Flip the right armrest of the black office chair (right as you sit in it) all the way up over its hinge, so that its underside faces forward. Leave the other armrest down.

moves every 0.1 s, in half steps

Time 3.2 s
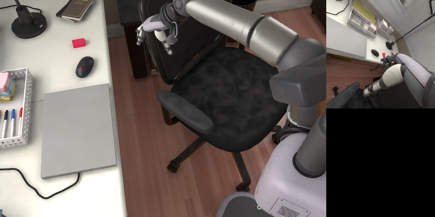C555 R487664422500600500411500546080t513490603i518589604m503590605r489590602e563618363

Rt500501500i500499500m500499500r500499500
R500506503501500502500t500505501i500495501m500495500r500495500
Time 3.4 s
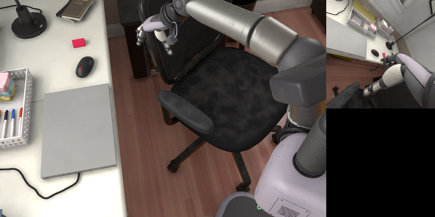C555 R487664422500600500411500546080t513491603i518588605m503589605r489589602e563618363

R498518510505500503500t500504501i500494501
R496544522509498508500t500505501m500495500r500495500
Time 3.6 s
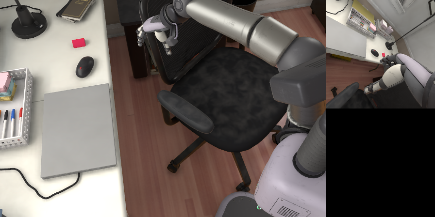C555 R487665423499600501411499546079t513493604i518584605m503586605r490586602e563618363

R492570536517498514500t500505501m500500501
R491594548521496518500t500511501i500496501m500499500
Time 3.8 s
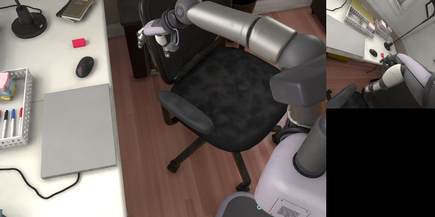C555 R486670426496600505411494545075t513496605i518583605m503584605r490584602e563618365

R496608554527496522500t500502501i500499501m500499500
R503616556530496525500t500505501i500496501m500497500
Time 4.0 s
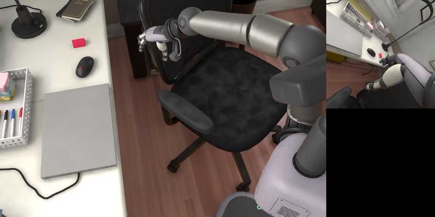C555 R485681432488598514411483542070t513500606i518581606m503584605r490583602e565617371

R512618550531496526500t500495499i500502499m500499500
R522618547532496528500i500502499
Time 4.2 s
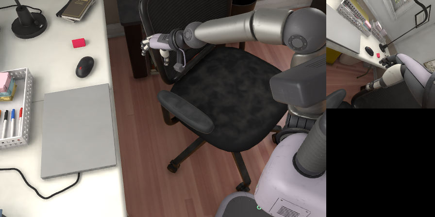C555 R486691437481596522412473539069t513499605i518581606m503583606r490583602e569617383

R533616540533496529500
R543612531533496532500
